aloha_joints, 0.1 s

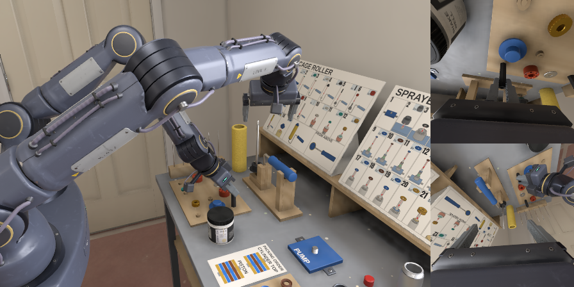R joints -4 58 29 46 -17 65 -50, 676 9 1127, 20 54 -82, -94 35 0, 110. L joints -19 63 -8 94 -107 25 121, 604 87 866, 58 9 -81, -15 99 0, 14. Torso joints 589. Base. Camera 245 -736 1424, 32 86 -40, 93 -36 -3
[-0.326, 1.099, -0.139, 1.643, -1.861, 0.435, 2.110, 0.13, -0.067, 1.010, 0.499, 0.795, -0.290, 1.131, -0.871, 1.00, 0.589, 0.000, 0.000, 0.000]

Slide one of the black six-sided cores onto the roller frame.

[-0.334, 1.072, -0.144, 1.647, -1.806, 0.428, 2.053, 0.07, -0.067, 1.009, 0.499, 0.797, -0.290, 1.130, -0.871, 1.00, 0.589, 0.000, 0.000, 0.000]
